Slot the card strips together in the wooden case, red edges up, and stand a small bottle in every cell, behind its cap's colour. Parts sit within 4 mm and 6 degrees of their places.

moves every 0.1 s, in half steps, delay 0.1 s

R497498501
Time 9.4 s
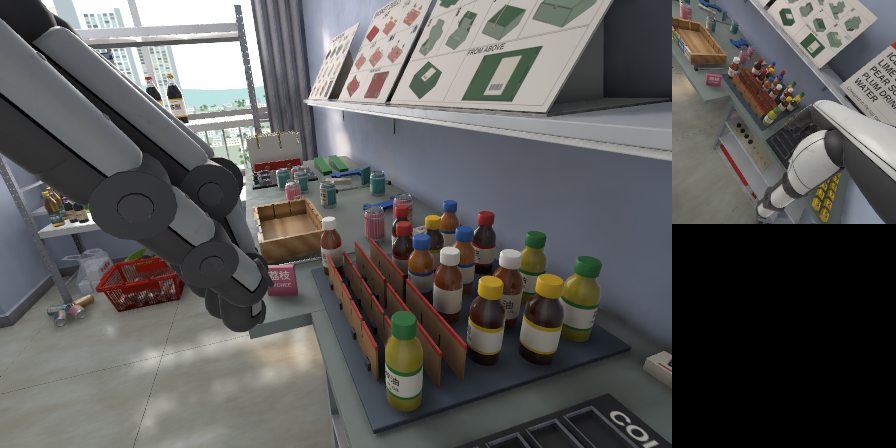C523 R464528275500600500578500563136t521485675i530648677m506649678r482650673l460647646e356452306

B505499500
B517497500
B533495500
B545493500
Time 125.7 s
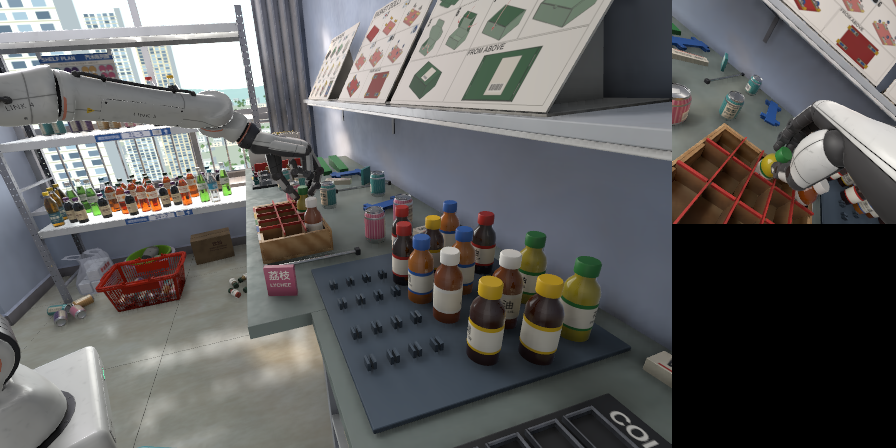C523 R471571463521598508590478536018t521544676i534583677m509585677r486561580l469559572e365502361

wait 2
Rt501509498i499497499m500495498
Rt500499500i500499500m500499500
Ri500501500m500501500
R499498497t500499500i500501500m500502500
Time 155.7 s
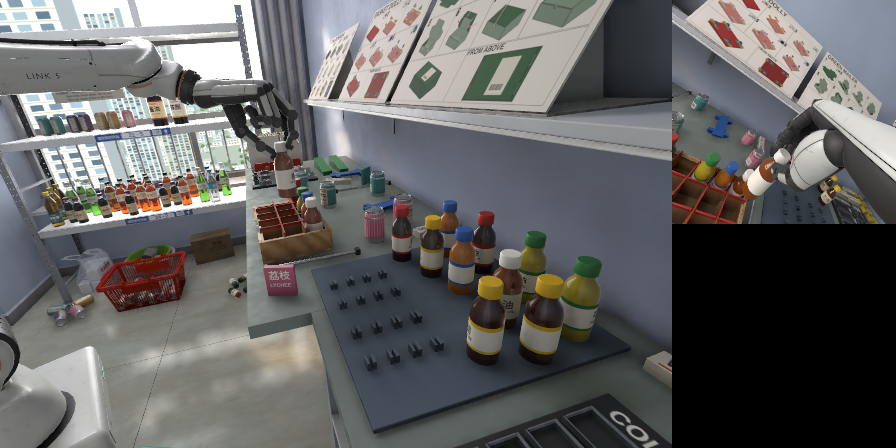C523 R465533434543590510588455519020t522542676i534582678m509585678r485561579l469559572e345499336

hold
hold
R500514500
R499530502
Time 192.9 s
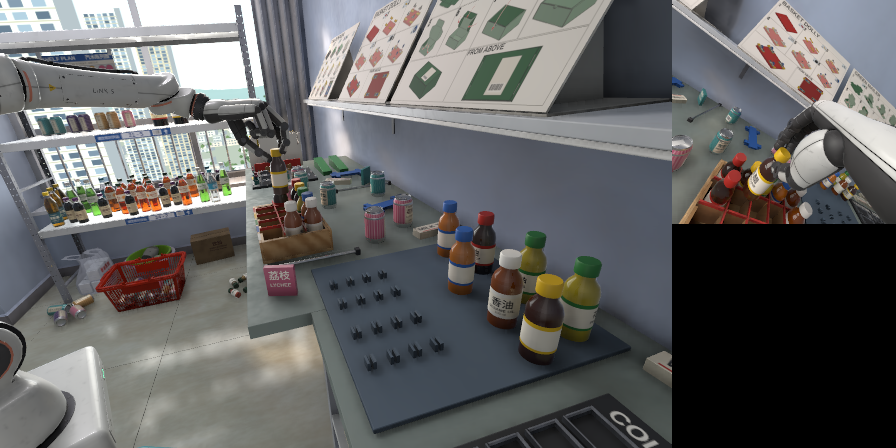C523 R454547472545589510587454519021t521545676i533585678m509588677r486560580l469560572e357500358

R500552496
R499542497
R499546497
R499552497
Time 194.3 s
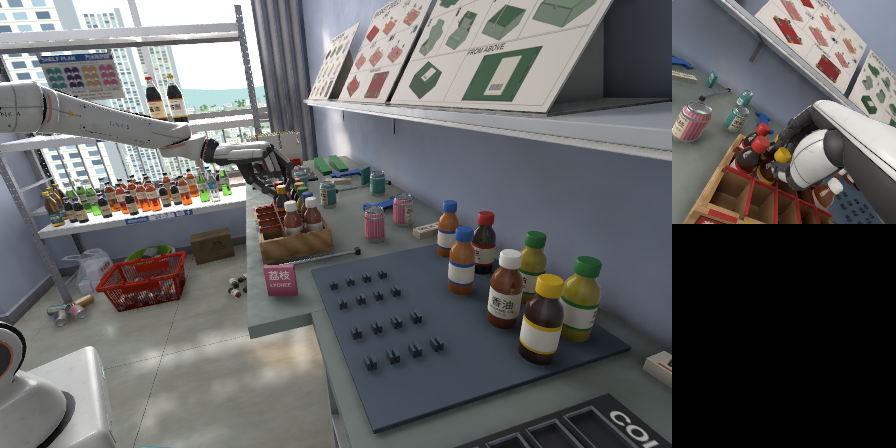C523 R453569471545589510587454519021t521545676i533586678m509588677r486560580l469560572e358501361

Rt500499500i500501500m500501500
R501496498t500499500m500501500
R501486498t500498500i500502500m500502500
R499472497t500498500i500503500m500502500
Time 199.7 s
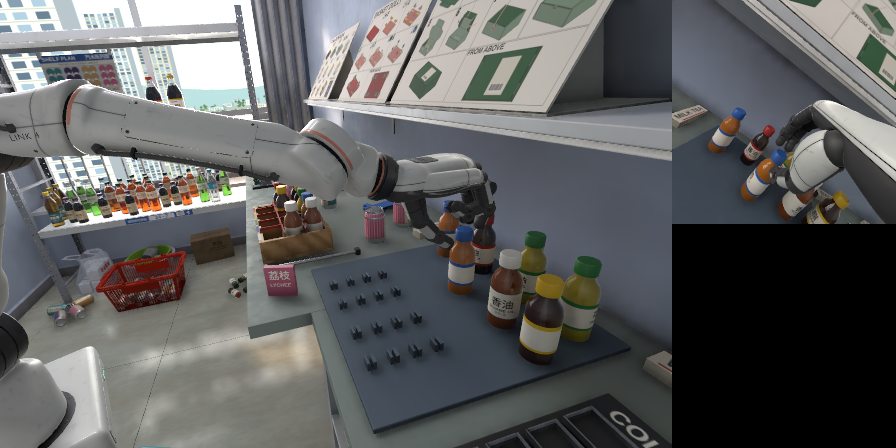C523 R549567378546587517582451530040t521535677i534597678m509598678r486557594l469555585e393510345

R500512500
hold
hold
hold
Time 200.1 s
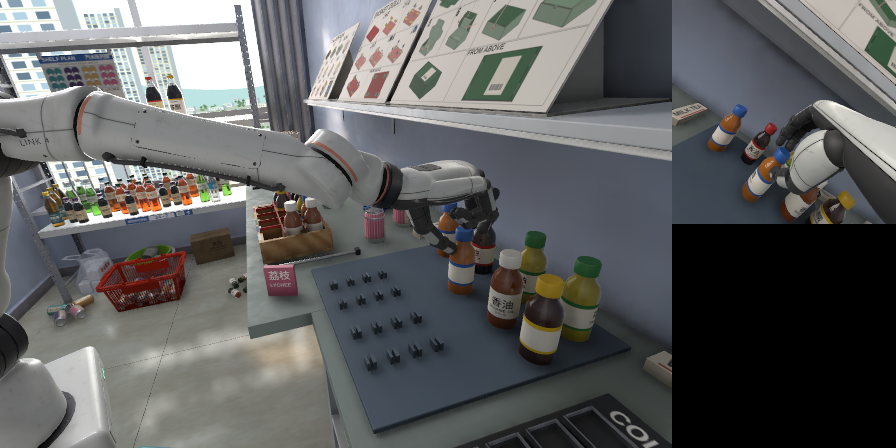C523 R550570378547587517582450529040t521535677i534597678m509598678r486557594l469555585e393510345

hold
Rt500503500i500498500m500497500
Rt500506500i500495500m500495500
Rm500495500
Rt500501500i500495500m500495500
Rt500498500i500495500m500495500
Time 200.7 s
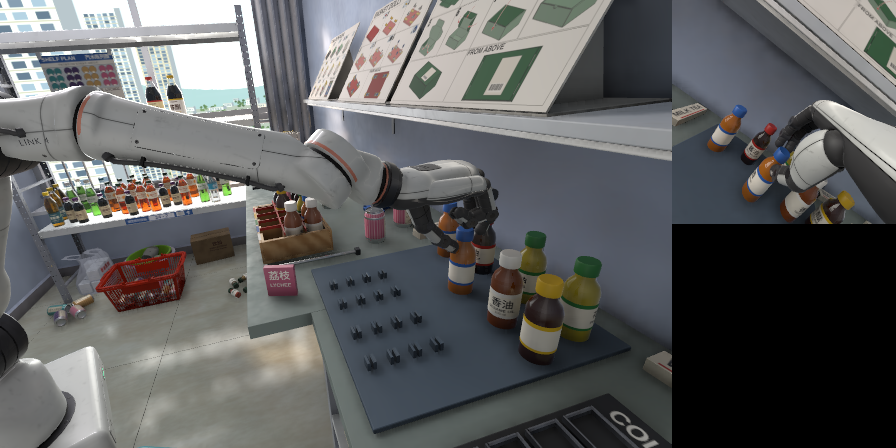C523 R550570378547587517582450529030t521540677i534592678m509592678r486557594l469555585e393510345

Rt500498500i500495500m500495500
Ri500495500m500495500
Ri500495500m500495500
Rt500502500i500499500m500499500
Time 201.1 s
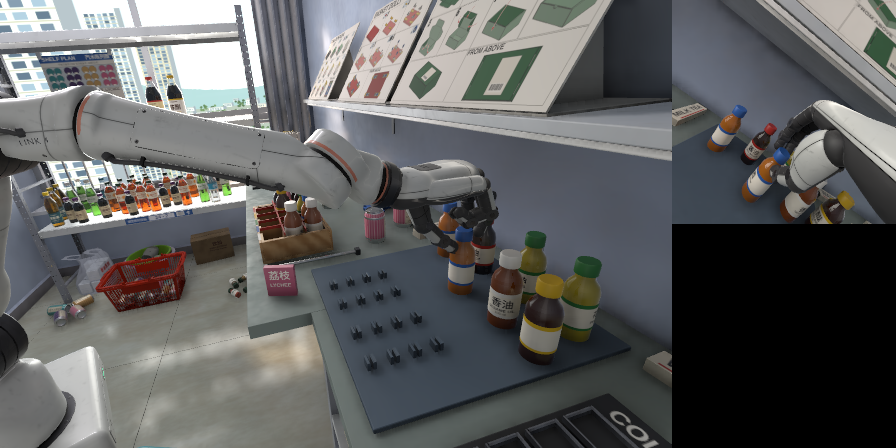C523 R550569378547587517582450529027t521538677i534586678m509587678r486557594l469555585e393510345

Rt501510498i499498499m500498498r500500498l501500499
Rt501517496i499495498m500495497r500500496l501501496
Rt502520495i498491497m500491496r500500496
Rt501517495r500500496l501501496
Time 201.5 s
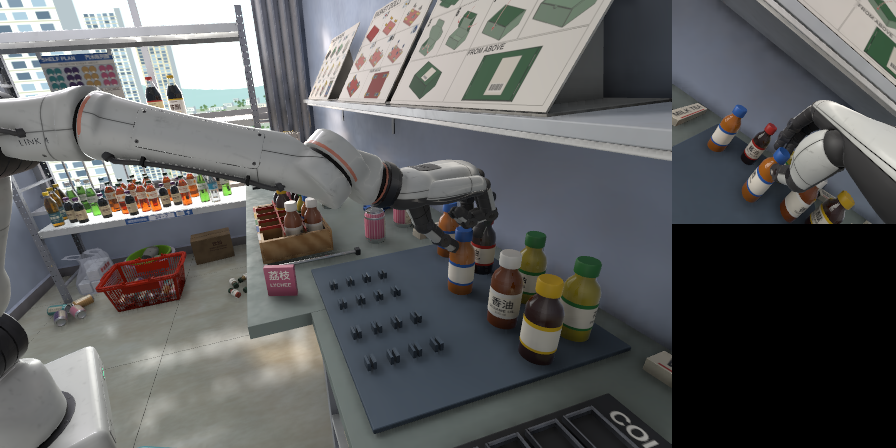C523 R550570378547587517582450529022t522542676i534586678m509586678r486557591l470556582e393510345

Rt501517496i498490497m499490496r500500496l501501496
R500496500r500500496
R498486499r500501496l500501497
R496478498r500501496l500501497
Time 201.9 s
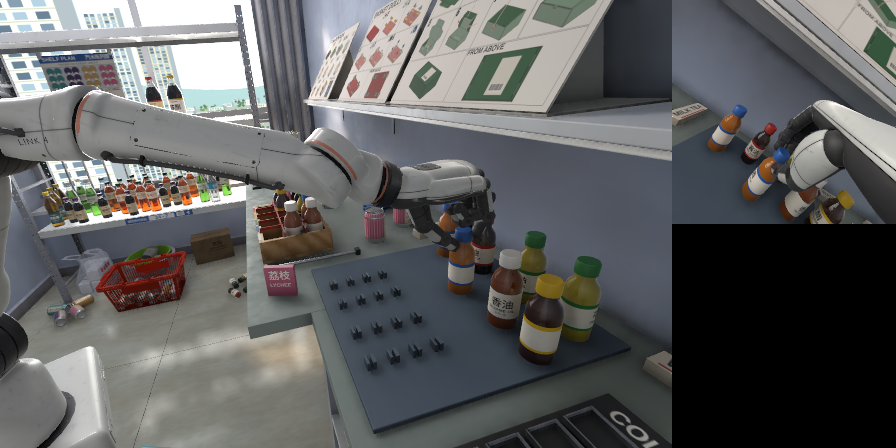C523 R549569378546587517582451529021t521543676i533585678m508585677r486557586l470557578e393510345

R483476495
R468484489t502518495r499501497l500501497
R454482485
R446476489m500493497r499502498l500501498
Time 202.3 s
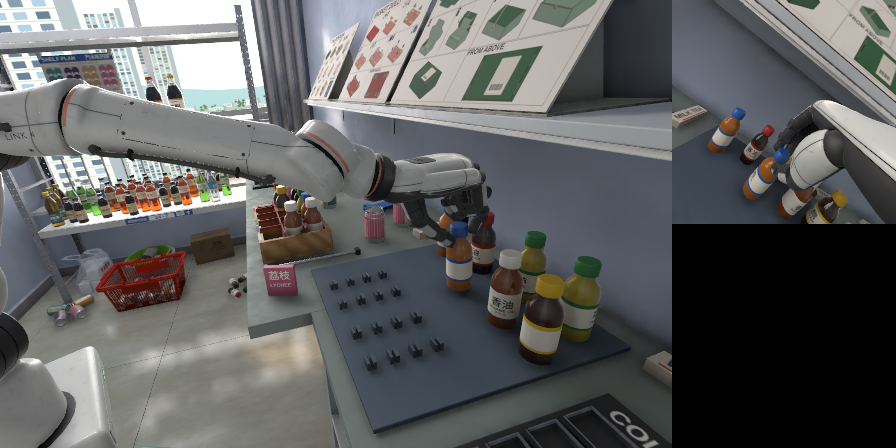C523 R545566376547587517582450529020t521542677i533584678m508584677r486558582l469559574e387507344

R438456498
R433440509499502502500
R429430525t501518495r500502499
R429432540498502504500
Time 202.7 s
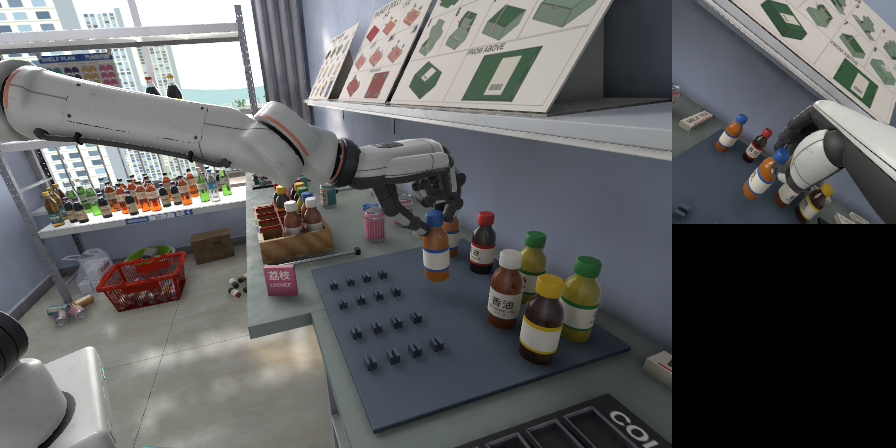C523 R532556377548586517582450528020t521542677i533584678m509584677r486560580l469559573e372501344

R429438551498504504500
R429446557498504504500
R428454563498504504500
R431462567498504504500
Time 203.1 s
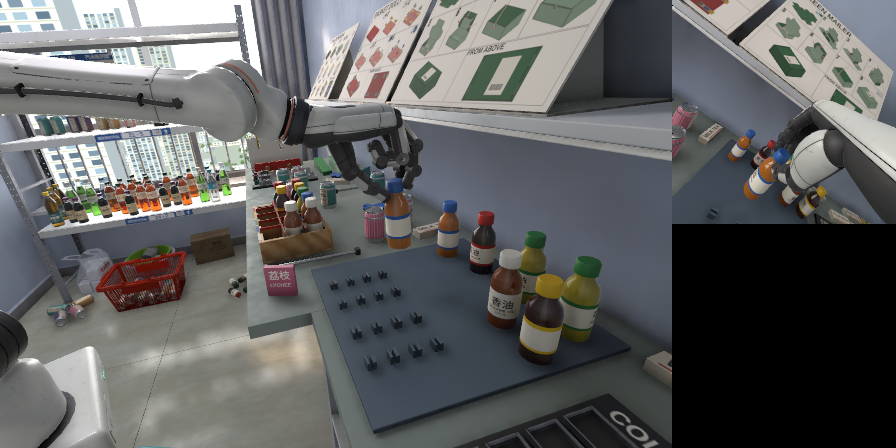C523 R517544388547587515583451526020t521542677i533584678m509584677r486561580l469559572e358499344

R432468569498504504500
R432470571498504504500
R432474571498504504500
R429476572498504504500
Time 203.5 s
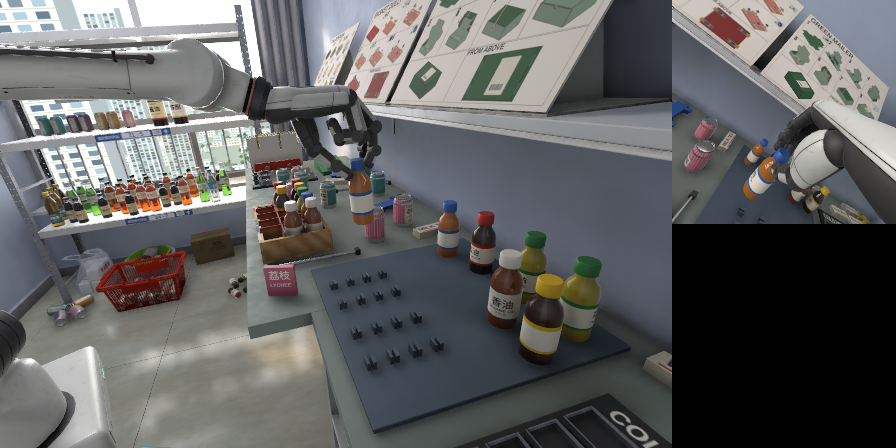C523 R502538403546588513585453524020t521542677i533584678m509584677r486561580l469559572e350498342

R428476574
R427478578499502502500
R427482576501504503500
R429484577500502504500
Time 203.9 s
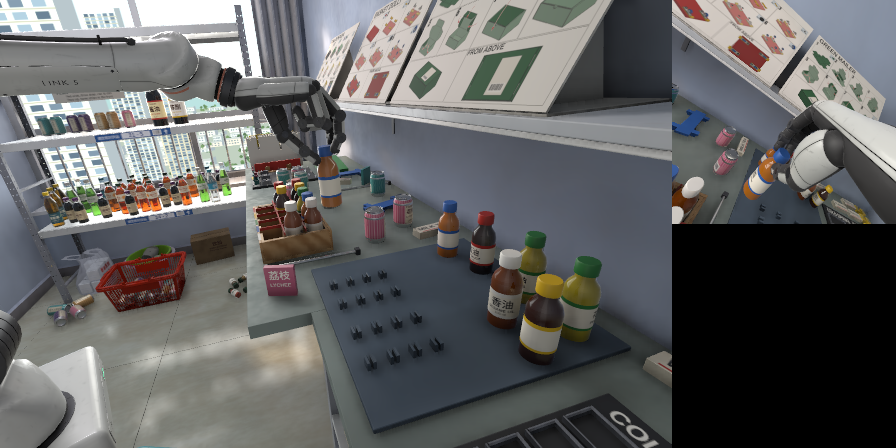C523 R487534419545589511586453521020t521542677i533584678m509584677r486561580l469559572e346499340

R429486577498502504500
R429490577
R430496575501500503500
R434502570
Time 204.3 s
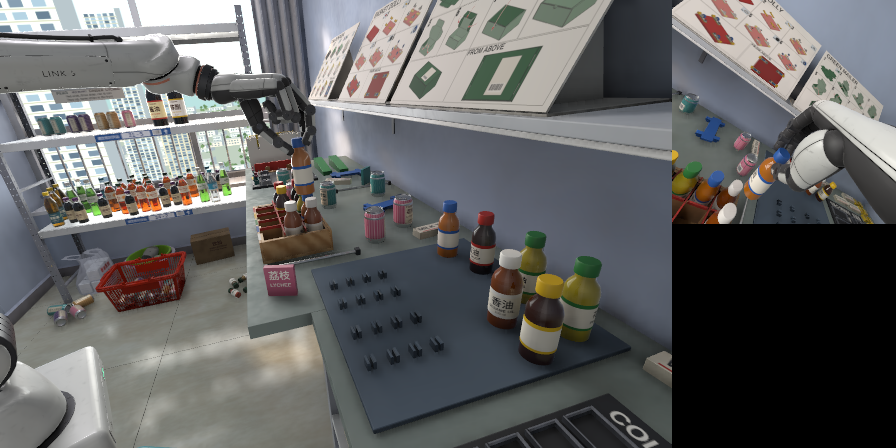C523 R471531436545589509587454519020t521542677i533584678m509584677r486561580l469559572e348499340

R449508555
R464510539
R482506518
R491502505
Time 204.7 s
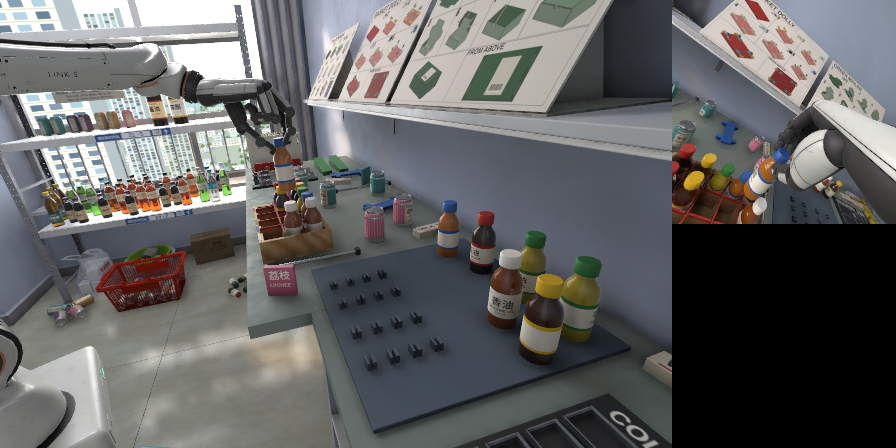C523 R462533446544589510587455519020t521542677i533584678m509584677r486561580l469559572e349498342

R498500499499500502500
hold
hold
hold
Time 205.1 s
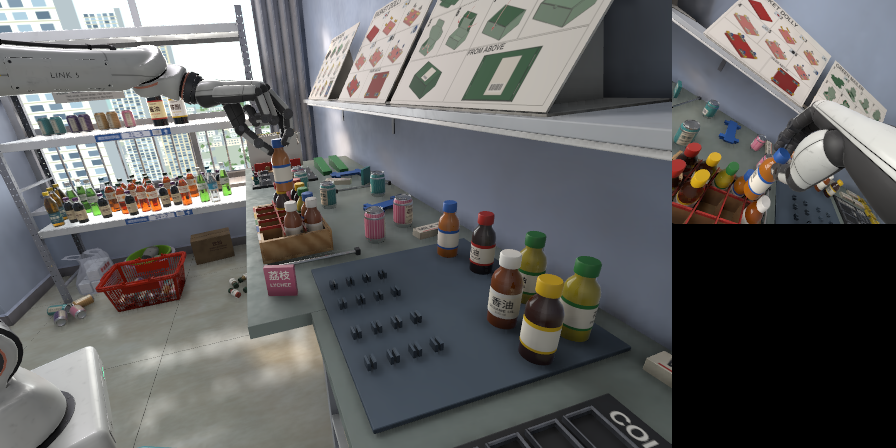C523 R461533447544589509587455519020t521542677i533584678m509584677r486561580l469559572e350498342

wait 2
R502498496
hold
R500498496
hold
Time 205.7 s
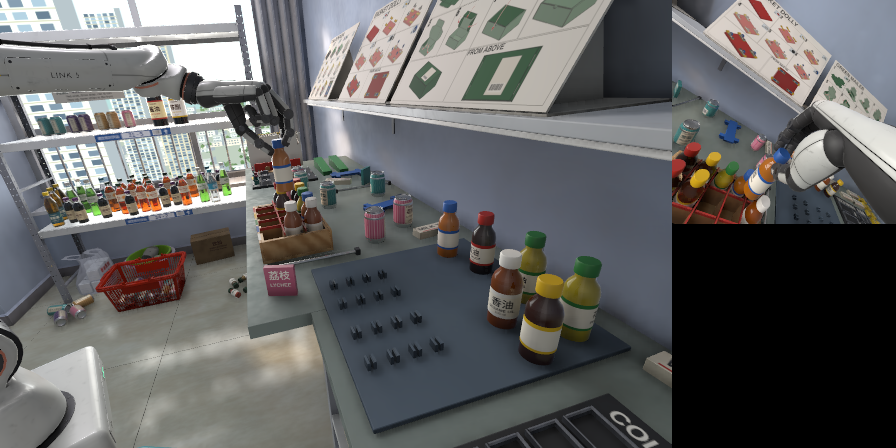C523 R461534446544590509587455519020t521542677i533584678m509584677r486561580l469559572e350498342

hold
R501512498502500501500
R501530498503500503500
R501548498503500503500
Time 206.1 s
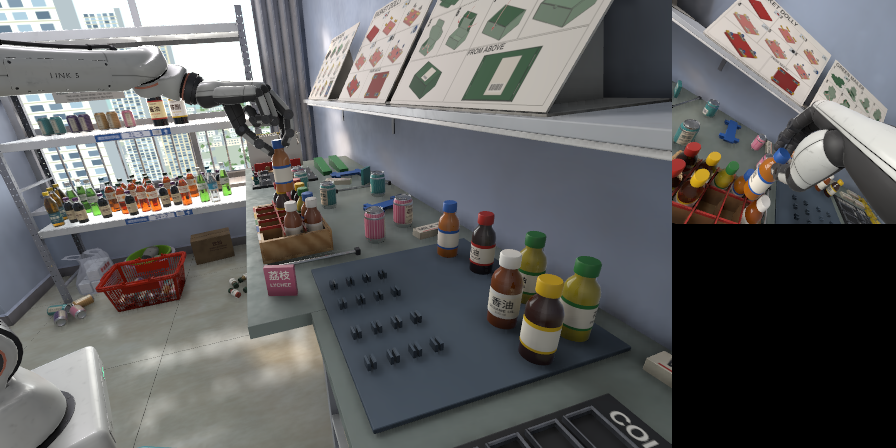C523 R461536446543590510588456519020t521542677i533584678m509584677r486561580l469559572e349498342

R499556497
R499562497
R498562499
R501552498
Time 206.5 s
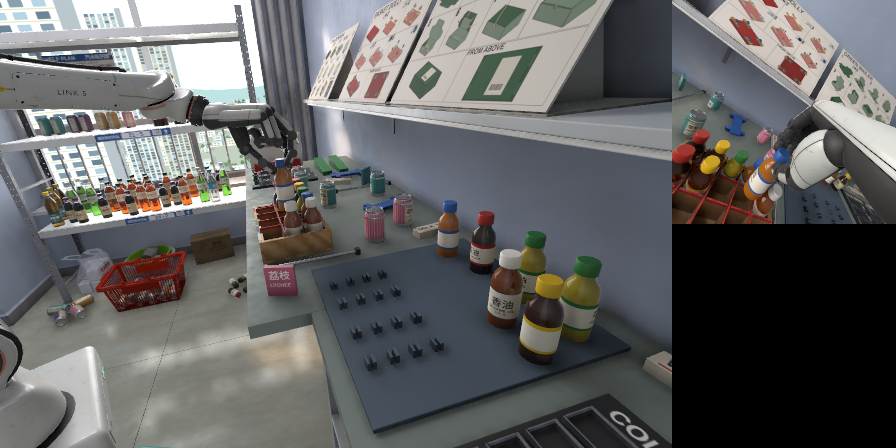C523 R461549446542590511588457519020t521542677i533584678m509584677r486561580l469559572e350498342

R501544498
R501546498
R498552499502500501500
R499552497
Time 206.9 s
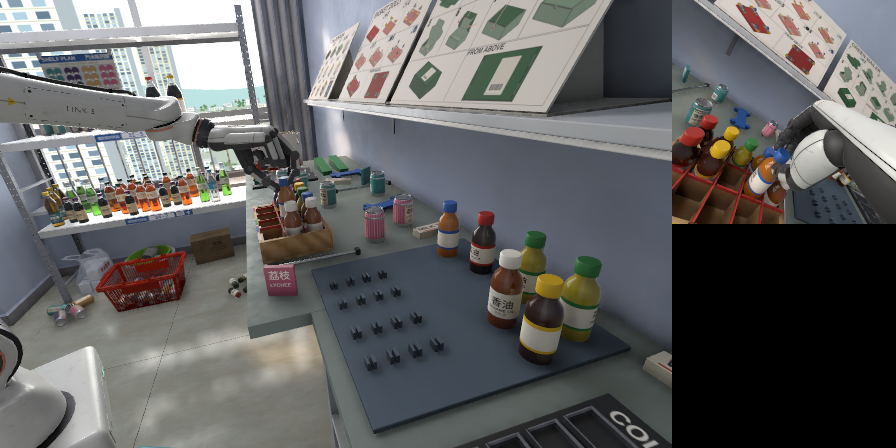C523 R462560446542590511588457519020t521542677i533584678m509584677r486561580l469559572e350499343

R499544497
R499532497m500494498
R498520499
R501508498
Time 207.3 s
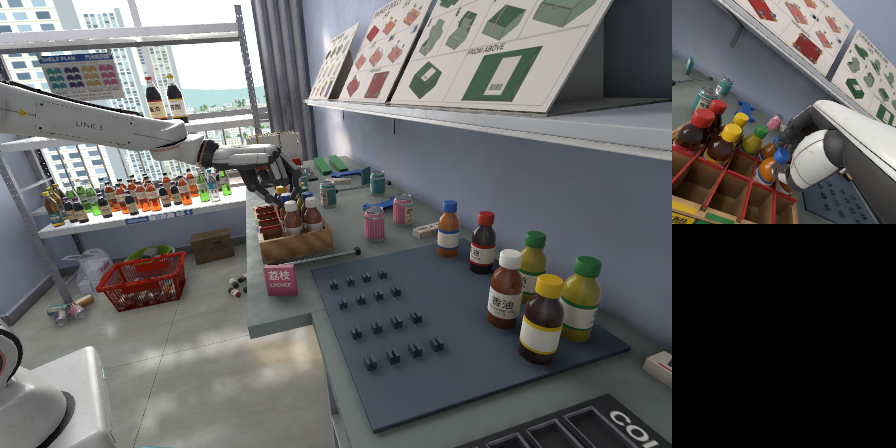C523 R461569446542590511588457518020t521542676i533584678m509585677r486561580l469559572e351499345

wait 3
Rt501509498i500496499m500496499
Rt500499500i500499500m500499500
R501500498i500501500m500501500
Rt500499500i499502500m500502500
R499492497t500498500i499502500m500503500
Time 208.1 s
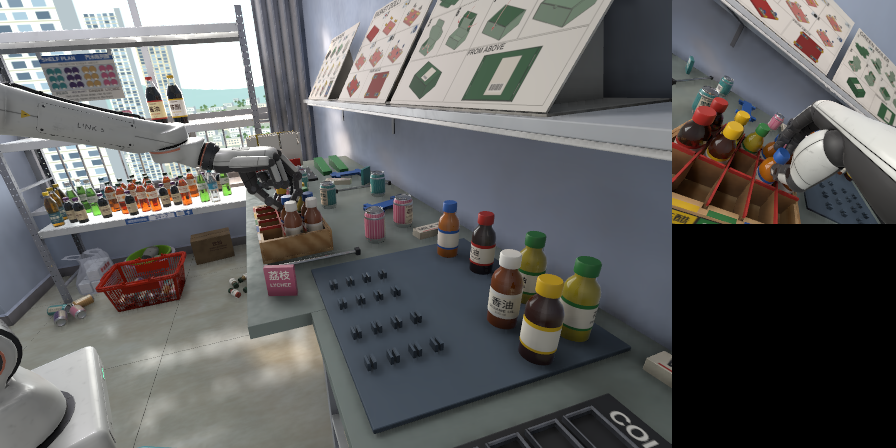C523 R461569446542590511588457518023t521541677i534586678m509586678r486561580l469559572e351499345

R499480497t500497500i500503500m500503500
R501472498t500494500i500509500m500508500r500499502l501498503
R501472498t501494500r500497509l501496505
R500472496t501498500i500505500m500505500r500499507l501498507
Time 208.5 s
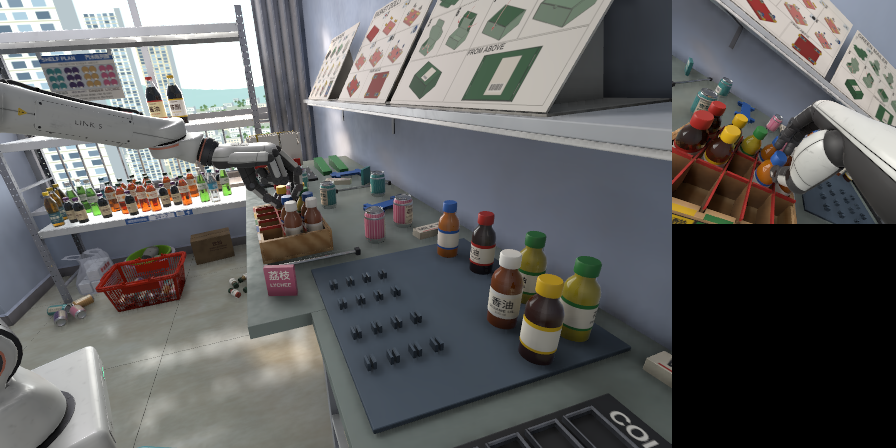C523 R462566446542590511588457518035t521536677i533593678m509593678r486560582l469558574e351499344

R502472494t500502500r500499503l500499505
R511470485t500503500r500500503
R518472473l500500502
R532470455r500500503l501500502
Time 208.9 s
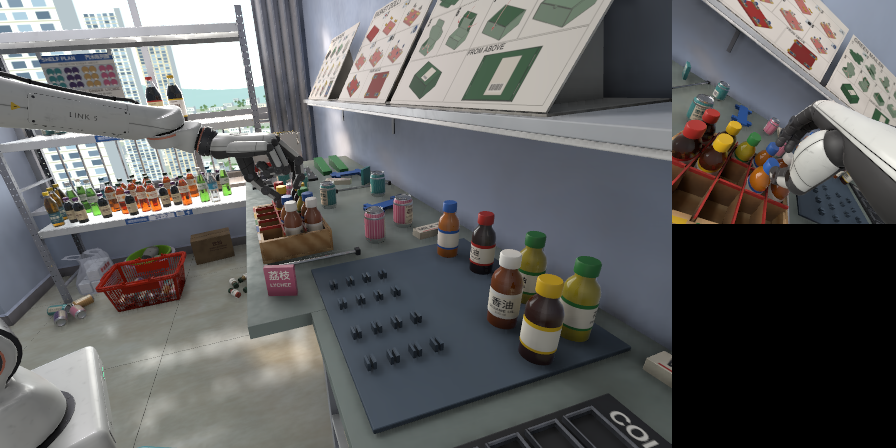C523 R463560444542590511588457518037t521536677i533595678m509595678r486558589l469556580e349498342

R543468442r500500503l501500502
R554468432501500498500l500500503
R560470423r500499502l500500502
R564472418499500497500r500499502
